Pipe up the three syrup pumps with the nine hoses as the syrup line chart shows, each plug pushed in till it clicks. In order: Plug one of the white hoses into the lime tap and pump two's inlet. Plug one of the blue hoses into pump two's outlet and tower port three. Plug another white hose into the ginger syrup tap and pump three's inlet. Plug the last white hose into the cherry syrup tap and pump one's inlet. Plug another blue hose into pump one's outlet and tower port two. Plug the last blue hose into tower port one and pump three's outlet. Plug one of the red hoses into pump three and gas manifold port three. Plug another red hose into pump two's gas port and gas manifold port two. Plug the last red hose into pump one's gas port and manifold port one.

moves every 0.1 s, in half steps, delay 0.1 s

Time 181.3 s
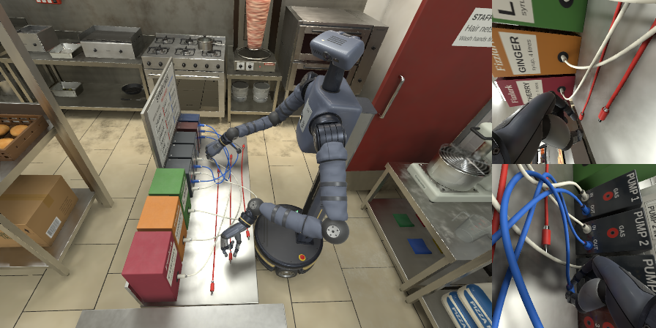C544 R459742513461584538435504424003t515534624i516559625m507545563r490541557l478541552e559697557 L497732355503568427600500504009t515470625i515436625m506457574r490460566l479461560e588676353

R497492505517470498500t502518494i503483493r500502499
R498492507517470498500t501516495i503484494l500501499
R498490507518470500500t501517494i503482493
R498490507518470500500t502520493i504479492
R497492505516470500500t502523491i504477490
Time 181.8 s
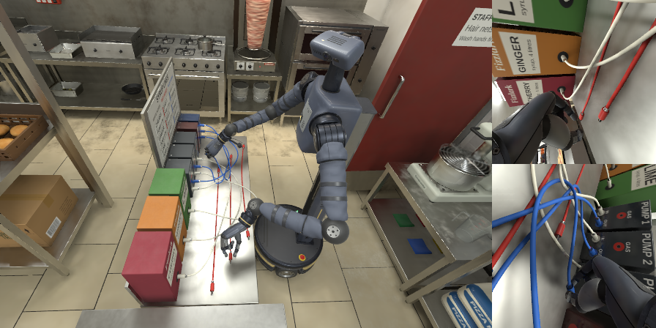C544 R458739515450577539459519411003t515534624i516559625m507545562r490543556l478542550e553690565 L498732355503568427600500504009t515470625i515436625m506457574r490460566l479461560e588676353

R493494504508468503500t502526489i504474488
R490496506501466507500t503528488i503470485
R488498505497466508500t504528487i503469484
R487498506494466508500
R487500506494466508500t504529487
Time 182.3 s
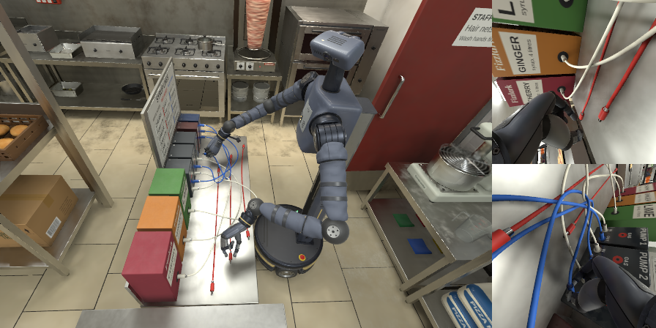C544 R456738515436573525487522403002t515536624i516559625m507545562r490543556l478542550e550684572 L498732355503568427600500504009t515470625i515436625m506457574r490460566l479461560e588676353

R485498505492468509500
R487498503494474508500
R490498503495480507500
R494500502498488504500
R497500503t500528488
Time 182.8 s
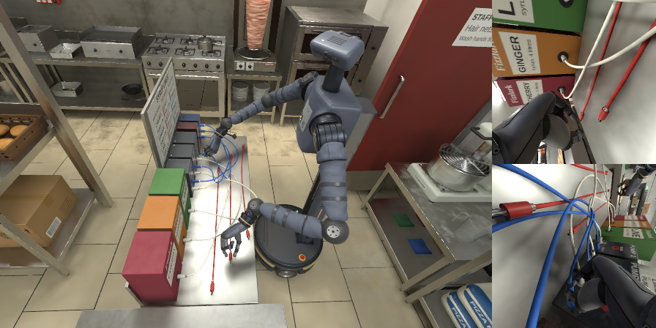C544 R453738515427568505510517402002t517536624i516560625m507545562r490543556l478542550e547677577 L498732355503568427600500504009t515470625i515436625m506457574r490460566l479461560e588676353

hold
hold
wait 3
R497498500
R494496500
R494496500
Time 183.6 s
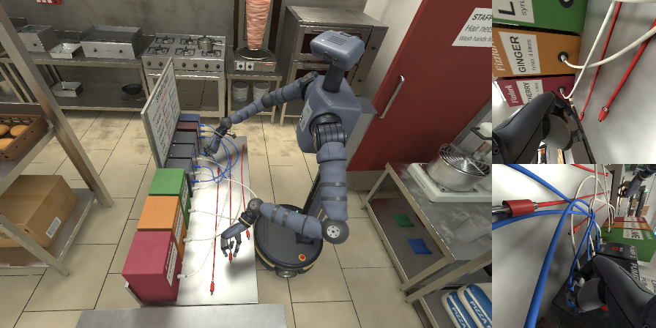C544 R452737515427568505510518402002t517536624i516560625m507545562r490543556l478542550e547677577 L498732355503568427600500504009t515470625i515436625m506457574r490460566l479461560e588676353

R493498501
R493498501
R493500501t499528487
R493500501
R493500501
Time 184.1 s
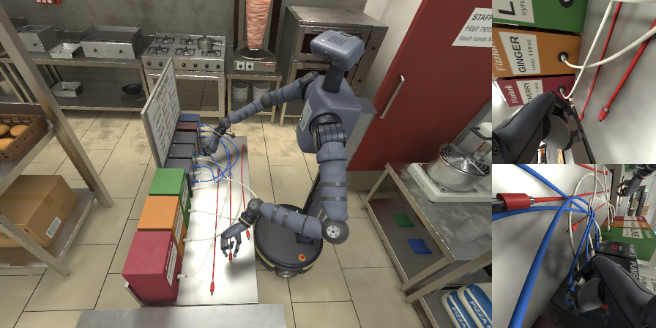C544 R451737515427568505510518402002t517536624i516560625m507545562r490543556l478542550e545677576 L498732355503568427600500504009t515470625i515436625m506457574r490460566l479461560e588676353

hold
hold
Rt498527488i506468484
hold
hold
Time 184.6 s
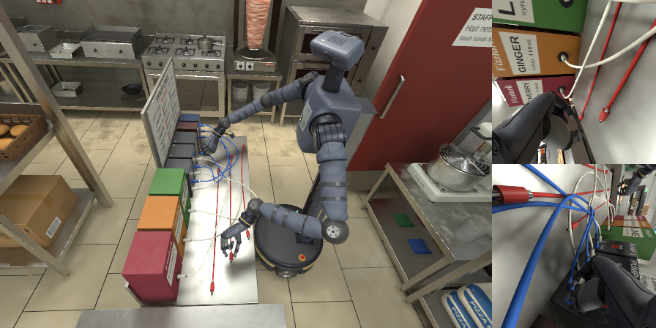C544 R450737515427568505510518402000t516537623i516560626m507545562r490543556l478542550e545677575 L498732355503568427600500504009t515470625i515436625m506457574r490460566l479461560e588676353

hold
hold
Rt502525489i506467483
hold
hold
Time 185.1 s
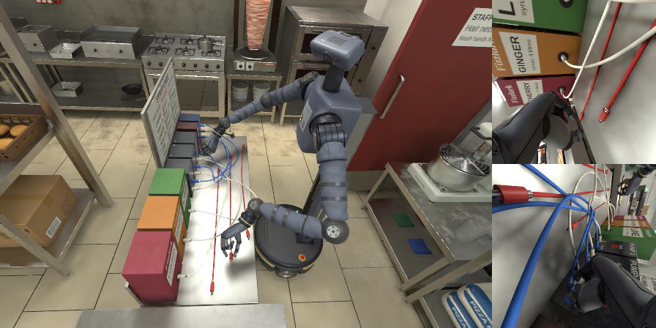C544 R450737515427568505510518402000t513537623i516560626m507545562r490543556l478542550e545677576 L498732355503568427600500504009t515470625i515436625m506457574r490460566l479461560e588676353

hold
Rt504525489i506468484
hold
hold
hold
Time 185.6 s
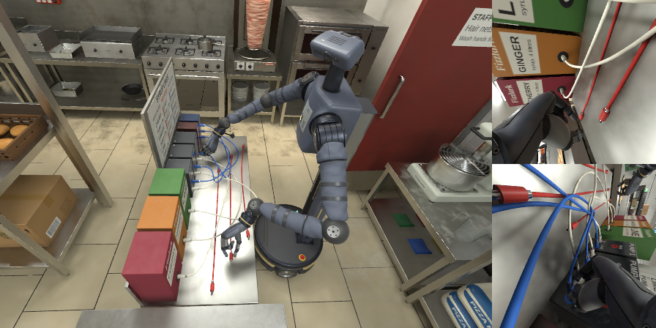C544 R450737515427568505510518402000t513538623i516560626m507545562r490543556l478542550e545677575 L498732355503568427600500504009t515470625i515436625m506457574r490460566l479461560e588676353

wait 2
R497500503
hold
R495502504
R494502505t505525489
R492502507
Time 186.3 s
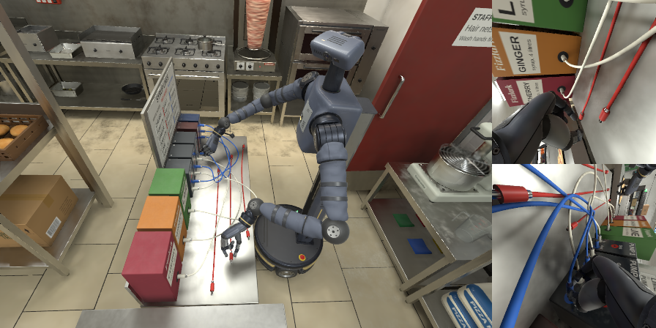C544 R450737515427568505510517402000t513538623i516560626m507545562r490543556l478542550e545677575 L498732355503568427600500504009t515470625i515436625m506457574r490460566l479461560e588676353

R491502508
hold
hold
hold
R492502507500500500500
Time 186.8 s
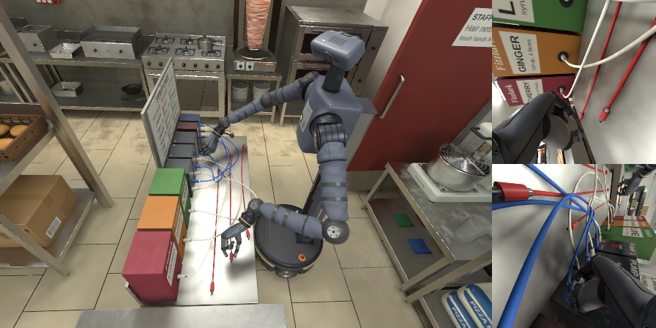C544 R449737515427568504511517402000t514538623i516560626m507545562r490543556l478542550e545677575 L498732355503568427600500504009t515470625i515436625m506457574r490460566l479461560e588676353

R494500508t504522491i505470485
R495500510t504520492i505472486
R494500511t504519493i505473488
Rt504518493i505474488
R489500509t503517494i505474489
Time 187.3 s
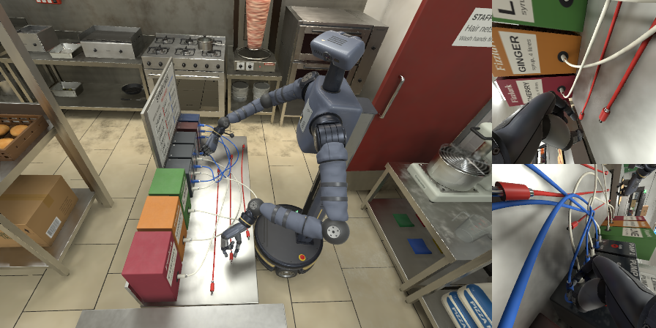C544 R449737515427569504511517402000t515537623i515560626m507545562r490543556l478542550e545677575 L498732355503568427600500504009t515470625i515436625m506457574r490460566l479461560e588676353

Ri505475489
R488500508
Rt501516494
hold
hold
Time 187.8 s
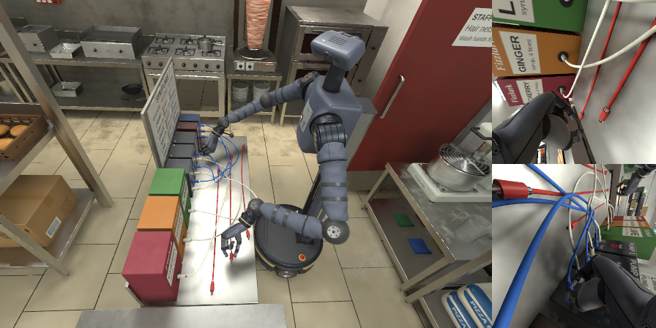C544 R449737515427569504511517402000t517537624i515560626m507545562r490543556l478542550e544677575 L498732355503568427600500504009t515470625i515436625m506457574r490460566l479461560e588676353

R492500509500492500500
R495500510500484497500t499515495i504476490
R495500510500484497500
R495500510500486497500
R495500507t502513494i498487494
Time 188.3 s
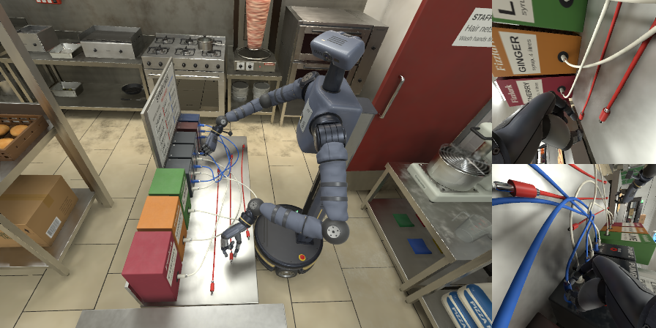C544 R449736516428570497520517403000t515542622i522551623m507545562r490543556l478542550e543676574 L498732355503568427600500504009t515470625i515436625m506457574r490460566l479461560e588676353

R497498500t504513494
R497498497t502495503i493508504m500499512r500497510l501497509
Rt502496503i494506503
Rt503498503i495502502
Ri499498500
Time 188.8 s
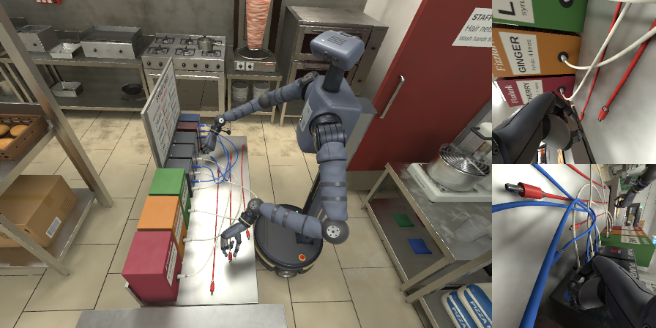C544 R448736516429570495523517404000t513541624i518553625m507543572r490540563l479539557e542676573 L497732355503568427600500504009t515470625i515436625m506457574r490460566l479461560e588676353

Rt502509497i501491497m500500499r500500499l500500499
Rt502518493i503482493m500500497r500500497l500500497
Rt502519492i503482492l501500497
Rt501509497i501491497m500500497r500500497l501501497
Rt501503499i499498499m500500497r500500497l501501498
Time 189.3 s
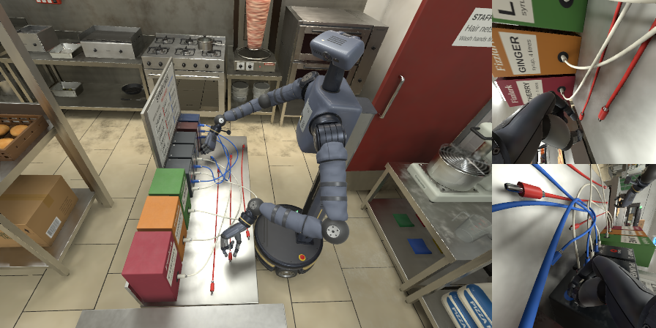C544 R448736516429570495523517404000t514542624i518551625m507544571r490540563l479539557e542676573 L498732355503568427600500504009t515470625i515436625m506457574r490460566l479461560e588676353

R504500502500504500500t501501499i500499499
R511498501499510498500t501496500i500504500m500500501r500500501l501500501
R523498499497518497500t501489500i499511500m500500504r500501504l500499504
R534496500495526497500t500487500i498513500m500500505r500500504
R538494499493530495500t500490500
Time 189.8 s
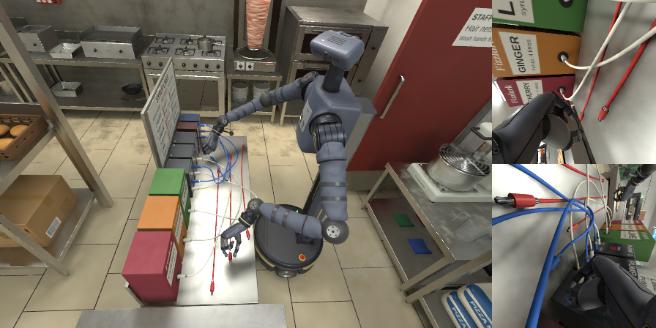C544 R451736516430571501513515402001t515535624i516559625m507544572r490540564l479539557e544676576 L497732355503568427600500504009t515470625i515436625m506457574r490460566l479461560e588676353

R534494497493532495500r500500502l500500502
R526494496492534497500t500499500l500500501
R516496497492534497500
R507496496493534495500
R505498496493536495500
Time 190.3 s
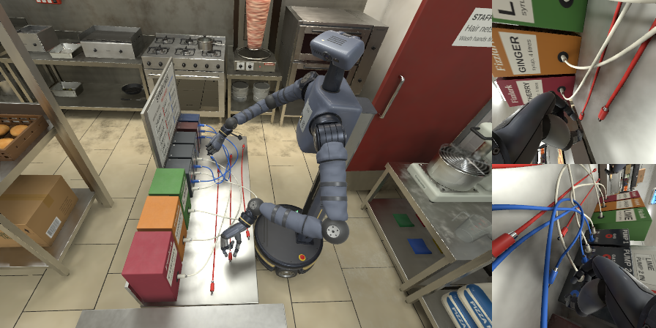C544 R459735517436575517483508402012t515528624i515566625m507544574r490540566l479539560e553680580 L498732355503568427600500504009t515470625i515436625m506457574r490460566l479461560e588676353

R503498497493536495500
R504498499493536495500
R504496499493534495500
R504498499493534495500
R503498497495536497500
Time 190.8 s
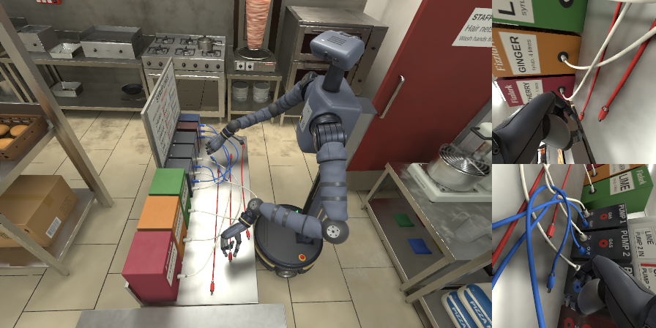C544 R460734517448579531452503412012t515528624i515566625m507544574r490540566l479539560e558690571 L498732355503568427600500504009t515470625i515436625m506457574r490460566l479461560e588676353

R503496497495536497500
R504496499493534495500
R504498499493534495500
R503498497495534497500
R503498497495534497500
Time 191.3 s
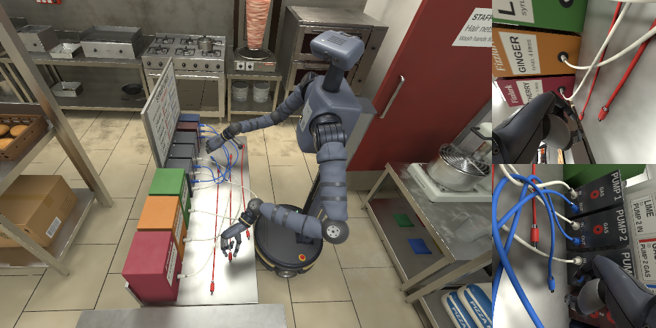C544 R462734516464584541426500433012t515528624i515566625m507544574r490540566l479539560e561697560 L498732355503568427600500504009t515470625i515436625m506457574r490460566l479461560e588676353

R503510495495530497500
R504538486496520498500
R504556483499510498500
R505552488500504500500
R503534495
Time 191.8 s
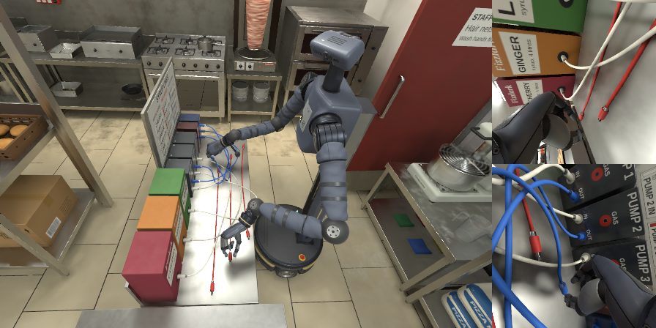C544 R463742514474586544414500449012t515528624i515566625m507544574r490540566l479539560e562701549 L497732355503568427600500504009t515470625i515436625m506457574r490460566l479461560e588676353

R503516497500500500500
Ri499500500
Ri500499500
R500500500
Ri500498500
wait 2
Ri500499500
Rt501504500i501495500
hold
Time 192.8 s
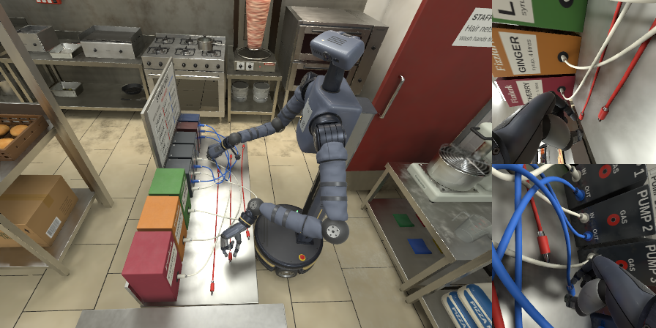C544 R463745513474586544414500449011t515528624i515564625m507544574r490540566l479539560e563702548 L498732355503568427600500504009t515470625i515436625m506457574r490460566l479461560e588676353

Ri500495500
Rt500503500i500495500
Rt500504499i500495498
Rt501515495i503484493m500500497r500500497l500500498
Rt503526490i505475488l501500497
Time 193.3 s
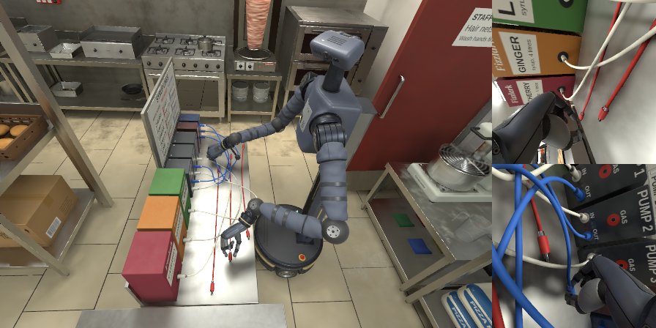C544 R463745513474586544414500449005t515531624i516559626m507544574r490540566l479539560e563702548 L497732355503568427600500504009t515470625i515436625m506457574r490460566l479461560e588676353

Rt503529488i505473487m500500497r500500497
Ri505473487m500500497r500500497l501501497
Rm500500497r500500497
Rt504528488m500500497r500500497l500500498
Rm500500497r500500497l500500498
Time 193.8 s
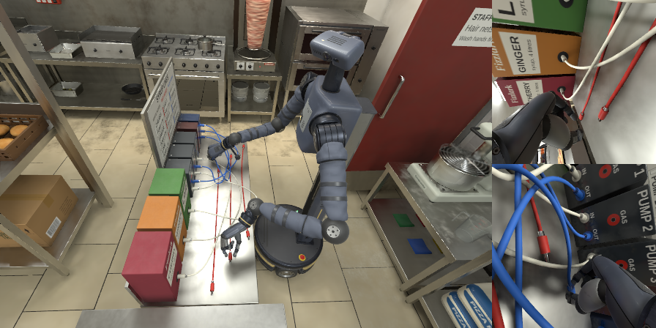C544 R463745513474586544414500449003t514533624i517558625m507544569r490540561l479540555e563702548 L497732355503568427600500504009t515470625i515436625m506457574r490460566l479461560e588676353

hold
R500498500500496500500i505472486m500500497r500501497l500501498
R500492500501490502500
R500486500503482503500t505528488m500500497l500501498
R500482500505474503500
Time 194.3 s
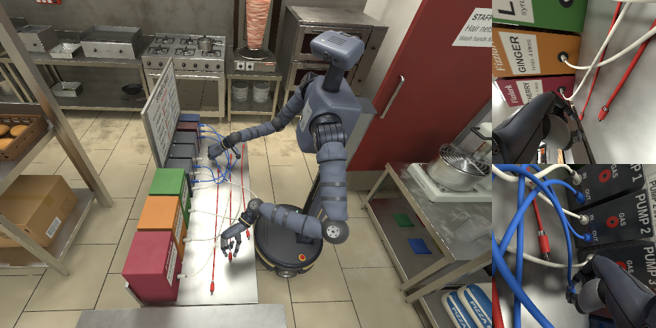C544 R463744513471585543417500445003t514533624i516558625m507544565r490541557l479541552e563701549 L497732355503568427600500504009t515470625i515436625m506457574r490460566l479461560e588676353

R500480503507468505500m500501498r499501499l500501499
R497482505507464505500
R494486505507464505500
R492492507507464505500r500501499
R491494508505464503500
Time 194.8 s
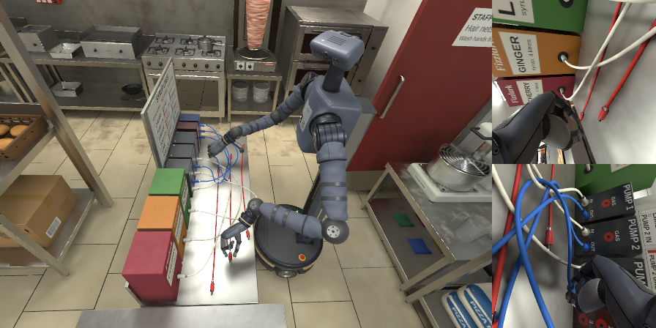C544 R462740514455581537438501422003t515533624i516558625m507545563r490542556l478542551e562697561 L498732355503568427600500504009t515470625i515436625m506457574r490460566l479461560e588676353

R491496508505464503500
R491496508507464505500
R489498509507464505500
R488498508505464503500
R488496508505464503500
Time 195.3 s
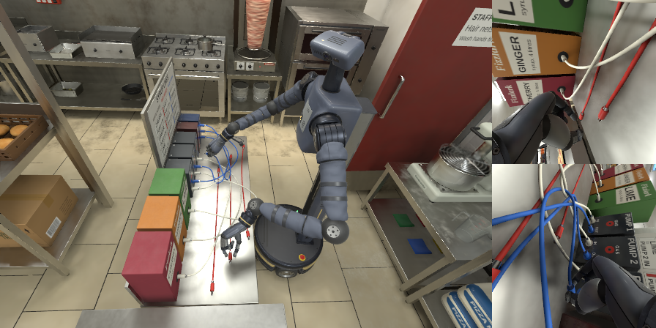C544 R459738515441577524468505405003t516534624i516558625m507545563r490543556l478542551e556687573 L498732355503568427600500504009t515470625i515436625m506457574r490460566l479461560e588676353

R489496509507464505500
R488498510507464505500
R485500507505464503500
R481500506505466503500
R481500506507470505500
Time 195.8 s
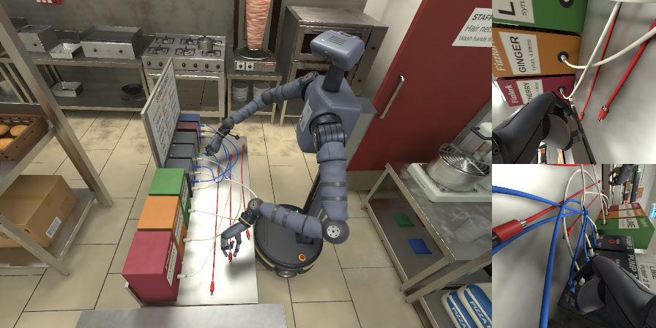C544 R455738516432573507501510401003t518534623i516558625m507545563r490543556l478542551e546673580 L498732355503568427600500504009t515470625i515436625m506457574r490460566l479461560e588676353

R484500503505474503500t501526489r500501500
R490498501503480503500
hold
hold
R498502501t499526489i506470485
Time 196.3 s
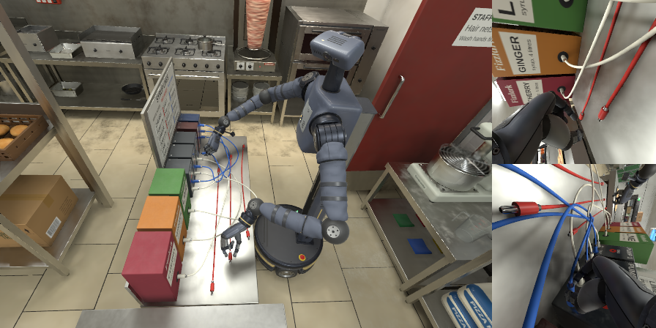C544 R453737516430571498517514402003t518535623i516559625m507545563r490543556l478542551e543671579 L498732355503568427600500504009t515470625i515436625m506457574r490460566l479461560e588676353

hold
hold
hold
hold
R497500503499488508500
R494502505499478514500t498525489
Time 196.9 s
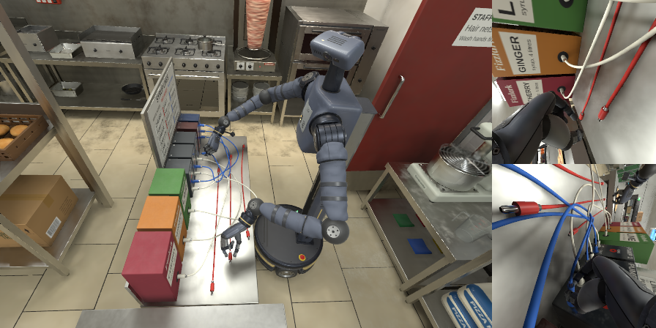C544 R453737516430571498517514402002t518535623i516559625m507545563r490543556l478542551e543671579 L498732355503568427600500504009t515470625i515436625m506457574r490460566l479461560e588676353

R492502507499484511500
R491500502
R490500501
R489500499
R489500499
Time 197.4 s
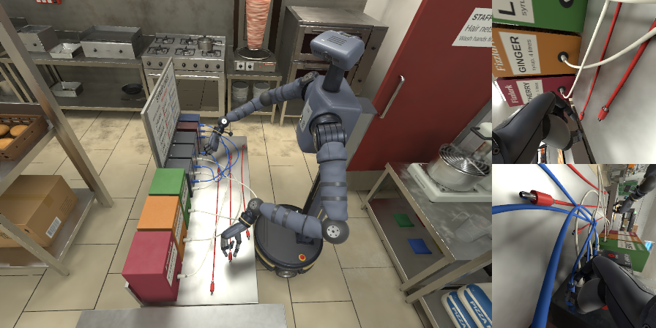C544 R451737516425566490526515405002t518535623i516559625m507545563r490543556l478542551e544674577 L498732355503568427600500504009t515470625i515436625m506457574r490460566l479461560e588676353

R490500501
R491500502t497524490
R491500502
hold
hold
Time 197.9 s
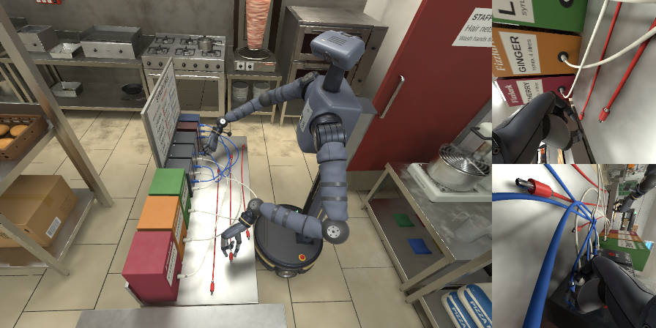C544 R449738516425566490526515405002t518536623i515560626m507545563r490543556l478542551e543675576 L498732355503568427600500504009t515470625i515436625m506457574r490460566l479461560e588676353

R488500505500498500500t497527487i507463479
R485498507t498531484i508460475
R482496507500496500500t498532484i508459474
R480498507500494500500i508460475
R480498507500494500500t499530485i508459475
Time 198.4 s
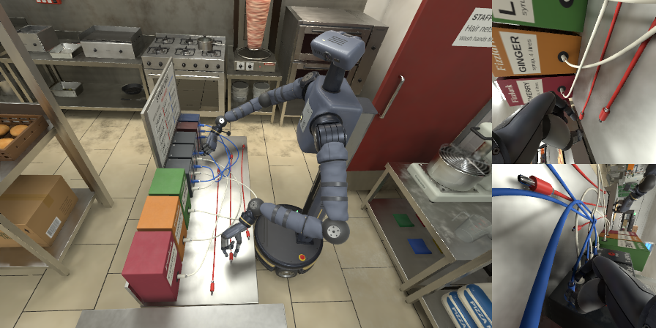C544 R448737517426566489528515405001t517537622i516561626m507545563r490543556l478542551e542675574 L498732355503568427600500504009t515470625i515436625m506457574r490460566l479461560e588676353

R477496507500494500500
R474496507500494500500t498526487i508456474
R470494508501494502500
R470494508500496503500t502528485i508456476
R468494506500498503500
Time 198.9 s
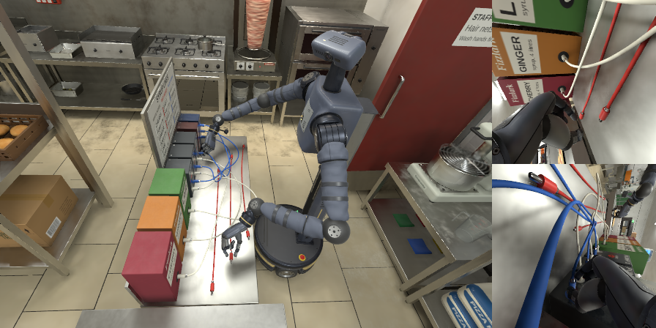C544 R447737517428568483535514407000t518542620i516565626m507545563r490543556l478542551e540674571 L498732355503568427600500504009t515470625i515436625m506457574r490460566l479461560e588676353

R470496505
R474496504498500501500t499522488i509452475
hold
R479496500500504503500
R492500494501512504500e506496513
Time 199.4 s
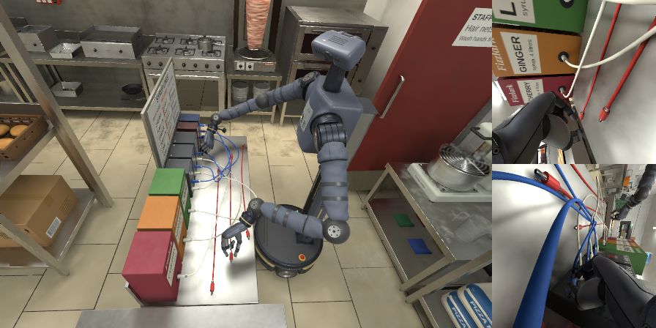C544 R445737518429568481538514408000t523549618i515569627m507545563r490543556l478542551e538674569 L498732355503568427600500504009t515470625i515436625m506457574r490460566l479461560e588676353

R504502489500520506500
R504502489498516504500
Rt498522487i510453476
Rt499524485
hold
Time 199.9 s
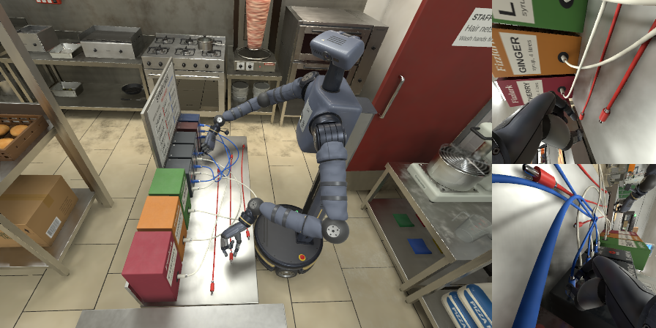C544 R446737518426566489528515405000t522546620i514567627m507545563r490543556l478542551e541674574 L498732355503568427600500504009t515470625i515436625m506457574r490460566l479461560e588676353

Rt499519489i507464485
Rt499507497i502487497
R499500496t500499500i500501500
R500500497t500499500i500503500
Rt500498500i500504499
R505500496499502498500i500502500
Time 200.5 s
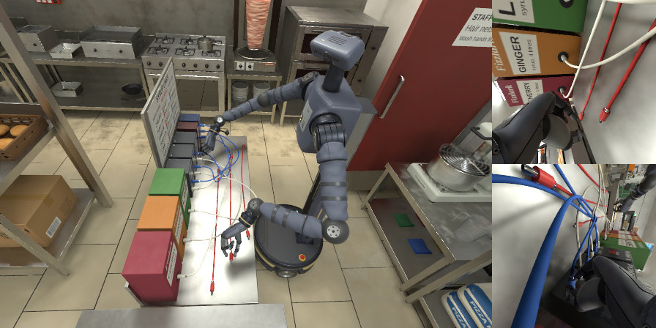C544 R446737517425566489528515405000t523543620i514569627m507545563r490543556l478542551e541674574 L498732355503568427600500504009t515470625i515436625m506457574r490460566l479461560e588676353

R509500495499506498500t499499500
R515502493499516496500
R521502490496524493500i500499500
R524502488495528491500t500503499
R524502488496526493500
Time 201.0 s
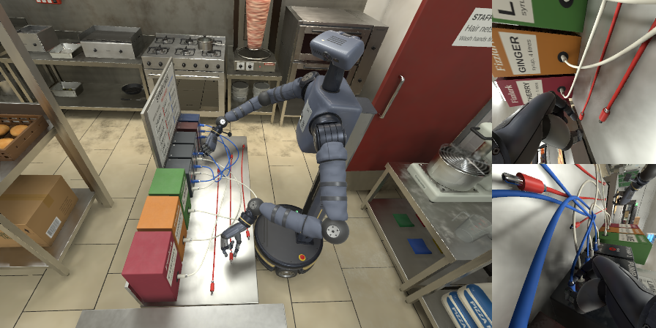C544 R448737516427568496518513402005t522538621i514571627m507545563r490543556l478542551e542673577 L497732355503568427600500504009t515470625i515436625m506457574r490460566l479461560e588676353

R515500490496516495500t501505498e496484511
Rt501505498
Rt500506498
hold
Rt499505498
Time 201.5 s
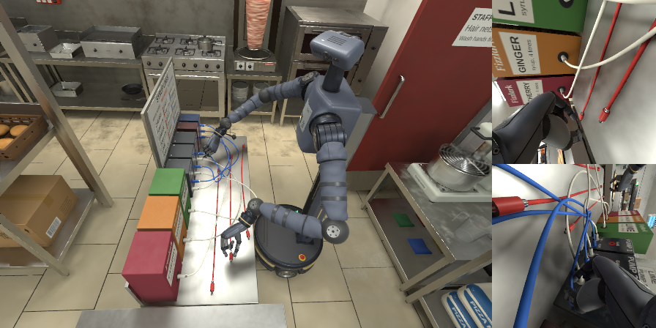C544 R452738515429571503505510401003t523540620i514570627m507545563r490543556l478542551e542670579 L497732355503568427600500504009t515470625i515436625m506457574r490460566l479461560e588676353

Rt499505498
hold
Rt499505498
Rt499506497
hold
hold
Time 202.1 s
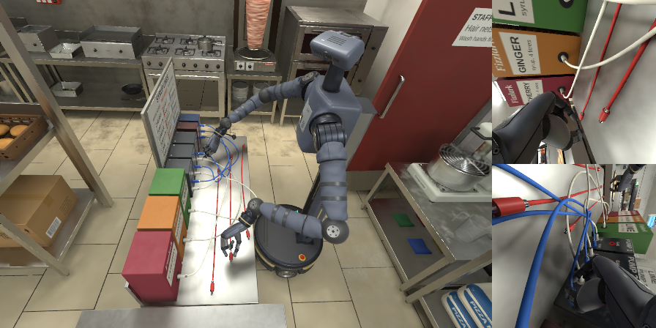C544 R452738515429571503505510401001t523542620i514570627m507545563r490543556l478542551e542670579 L498732355503568427600500504009t515470625i515436625m506457574r490460566l479461560e588676353

hold
Rt499505498
Rt499505498
hold
hold
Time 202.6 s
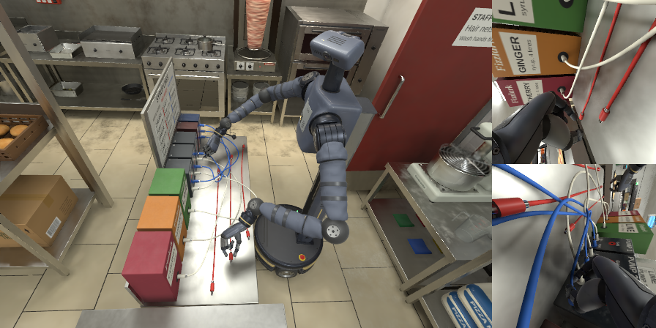C544 R452738515429571503505510401000t522543619i514570627m507545563r490543556l478542551e542670579 L498732355503568427600500504009t515470625i515436625m506457574r490460566l479461560e588676353

hold
hold
hold
Rt499503499
Rt498503499
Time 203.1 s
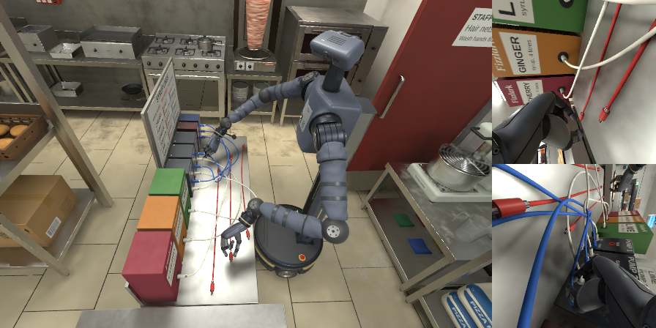C544 R452738515430571503505510401000t523544618i514570627m507545563r490543556l478542551e542670579 L498732355503568427600500504009t515470625i515436625m506457574r490460566l479461560e588676353

hold
hold
Rt498502499
hold
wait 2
Rt498502500
